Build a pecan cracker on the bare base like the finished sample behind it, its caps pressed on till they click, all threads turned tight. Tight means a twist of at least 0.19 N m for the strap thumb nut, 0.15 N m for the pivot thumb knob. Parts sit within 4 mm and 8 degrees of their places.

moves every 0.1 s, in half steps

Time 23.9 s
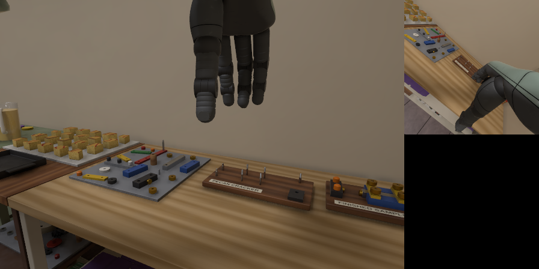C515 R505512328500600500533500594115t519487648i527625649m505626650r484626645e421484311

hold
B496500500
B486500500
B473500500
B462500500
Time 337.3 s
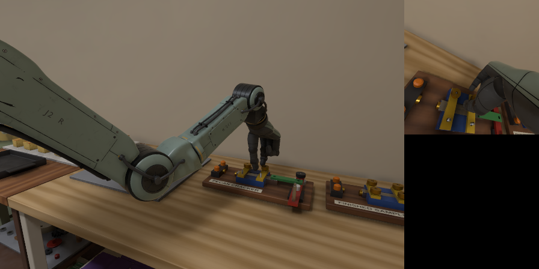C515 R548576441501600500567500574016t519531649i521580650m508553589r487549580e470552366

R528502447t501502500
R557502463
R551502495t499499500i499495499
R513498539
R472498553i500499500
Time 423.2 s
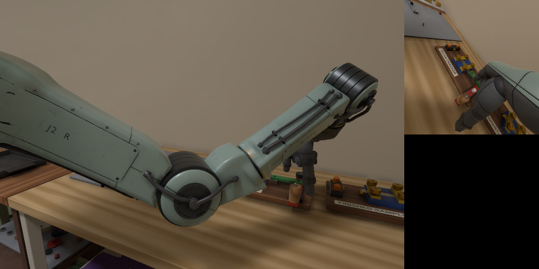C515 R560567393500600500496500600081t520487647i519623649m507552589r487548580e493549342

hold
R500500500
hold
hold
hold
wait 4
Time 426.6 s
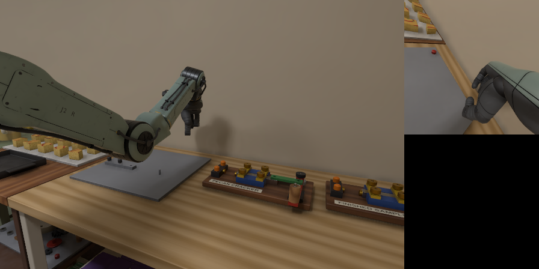C515 R485565495500600500496500600016t523532629i523580630m508553589r487548580e454544397

R417498562
R416498558i500501500
R414500557
R413500555
R410500553
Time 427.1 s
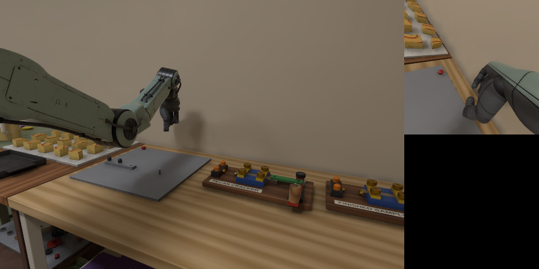C515 R462565512500600500496500600015t522532628i523580630m508552590r487548580e442538406

R410504550
R408510549
R410526544
R418542538
R437556529
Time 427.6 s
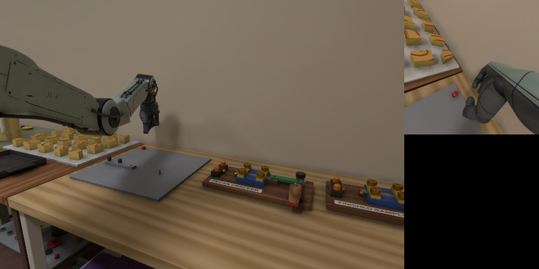C515 R435572526500600500495500600015t522532628i523580630m508552590r487548580e429532412

R457562520
R479562508
R496556502
R503542500
R503526500
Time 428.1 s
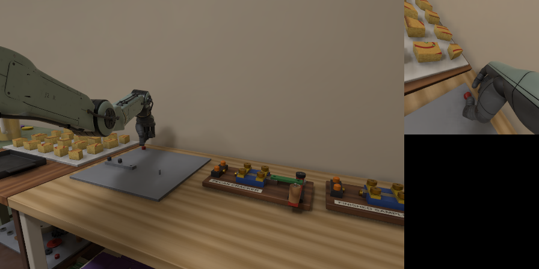C515 R431586528500600500496500600015t522532628i523580630m508552590r487548580e425533413

R500512500
hold
hold
hold
R501506499
R501514499
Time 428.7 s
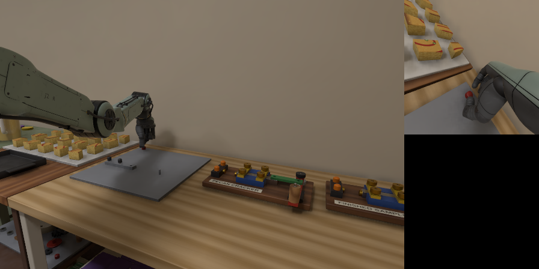C515 R431588528500600500496500600015t522532628i523580630m508552590r487548580e425534412

R500518500
R500518500
R500514500
R500510500
hold
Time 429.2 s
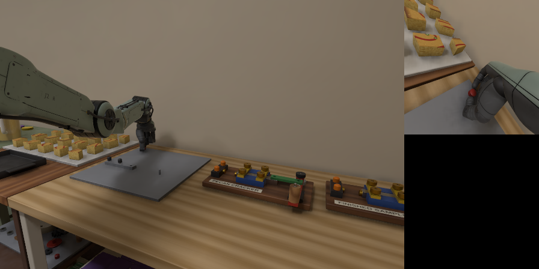C515 R431592528500600500496500600015t522532628i523580630m508552590r487548580e425534412

R500500500
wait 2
Rt500501500i500499500
Rt500504500i500496500
hold
Rt500504500i500496500
Ri500496500
Ri500496500
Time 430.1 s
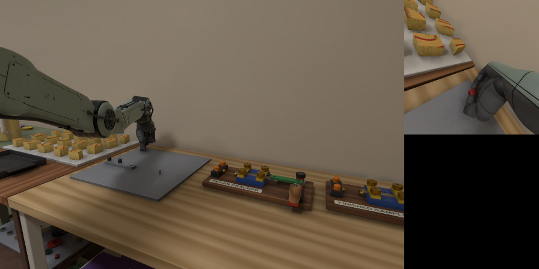C515 R431592528500600500496500600008t522537628i524575630m508552590r487548580e425534412

Rt500502500i500495500
Rt500499500i500499500
Rt501502499i501498499m500500498r500500498
Rt501505497i501495497m500500496r500500496
Rt501506497
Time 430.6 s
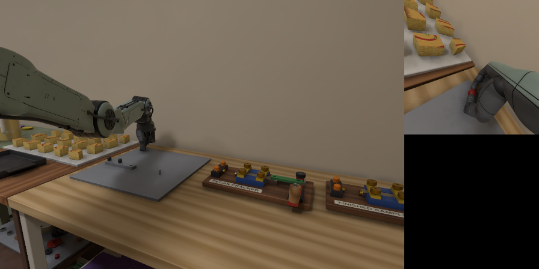C515 R431592528500600500496500600006t523538628i524573630m508552587r487548577e425534412

Rt501507498i501493498m500500496r500500496
Rm500500496r500500497
Rm500500496r500500497
Rt500506498m500500496r500501497
Ri501494497m500500496r500501497
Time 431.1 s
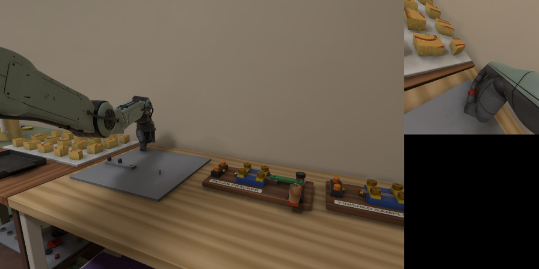C515 R431592528500600500496500600005t522538628i524572631m508553580r487549572e425534412

R500498500
R501494499m500501497r500501497
R501488499
R501484499
R500488500m500501499r500501498
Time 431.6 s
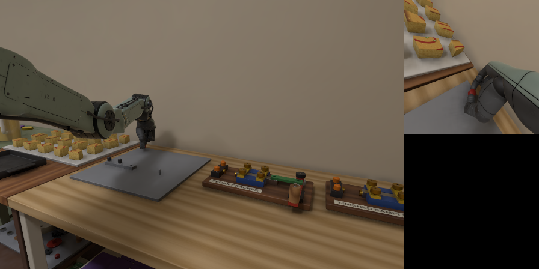C515 R431590527500600500496500600006t522538628i524572631m508554577r486550569e425534412

R500492500
hold
R500498500
hold
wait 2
Re501486501
